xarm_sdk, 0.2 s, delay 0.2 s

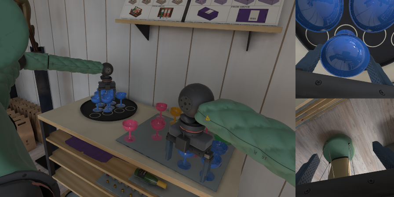R 483 -204 235, 0 0 -100, 0 -100 0, 110. L 765 607 121, 0 0 -100, 89 -45 0, 85. Base. Camera 81 -407 611, 68 63 -37, 69 -72 6
right.set_servo_cartesian([482.5, -203.8, 234.8, 179.9, 0.1, 0.0])
right.set_gripper_position(850)
left.set_servo_cartesian([765.1, 607.4, 120.7, -179.8, 0.2, 63.3])
left.set_gripper_position(658)
base.move(0.0, 0.0, 0.0)

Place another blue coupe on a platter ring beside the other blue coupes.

right.set_servo_cartesian([482.6, -203.8, 234.7, 179.9, 0.2, 0.0])
left.set_servo_cartesian([766.2, 609.7, 104.9, -179.8, 0.3, 63.3])
left.set_gripper_position(631)
